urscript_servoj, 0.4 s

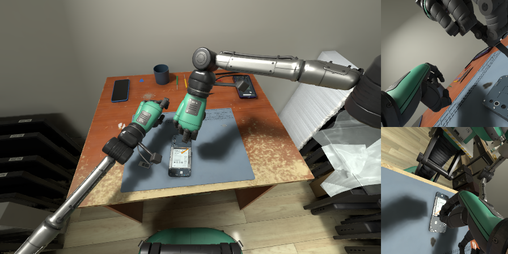R joints 94 23 -97 84 120 -83 -107, 430 -5 844, 10 8 -99, -94 32 -7, 0, tips 13 38 124, 21 48 122, 4 54 123, -9 33 67, -19 34 62. L joints 6 29 -24 111 -5 -8 22, 549 96 824, 73 -26 -63, -52 38 -76, 10, tips 17 -29 107, 18 -65 108, 6 -43 74, -10 -40 66, -21 -40 60. Torso joints 217. Base. Head 0 44. Camera 148 0 1258, 60 0 -80, 0 -100 0
servoj([1.6324, 0.4051, -1.6929, 1.4674, 2.0879, -1.4403, -1.8695]) # right
rq_move(255) # right
set_thumb([0.013, 0.038, 0.124]) # right
set_index([0.021, 0.048, 0.122]) # right
set_middle([0.004, 0.054, 0.123]) # right
set_ring([-0.009, 0.033, 0.067]) # right
set_little([-0.019, 0.034, 0.062]) # right
servoj([0.1010, 0.5111, -0.4126, 1.9340, -0.0851, -0.1454, 0.3800]) # left
rq_move(227) # left
set_thumb([0.017, -0.029, 0.107]) # left
set_index([0.018, -0.065, 0.108]) # left
set_middle([0.006, -0.043, 0.074]) # left
set_ring([-0.010, -0.040, 0.066]) # left
set_little([-0.021, -0.040, 0.060]) # left
set_torso([0.217])
set_base([0.000, 0.000, 0.0000])
set_head([0.0025, 0.7664])

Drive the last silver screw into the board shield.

servoj([1.6297, 0.4049, -1.6936, 1.4649, 2.0860, -1.4400, -1.8726]) # right
rq_move(254) # right
set_thumb([0.011, 0.046, 0.122]) # right
set_index([0.020, 0.047, 0.122]) # right
set_middle([0.005, 0.049, 0.120]) # right
set_little([-0.018, 0.034, 0.063]) # right
rq_move(228) # left
set_thumb([0.017, -0.028, 0.107]) # left
set_ring([-0.010, -0.040, 0.065]) # left
set_base([0.000, 0.000, 0.0003])
set_head([0.0038, 0.7662])
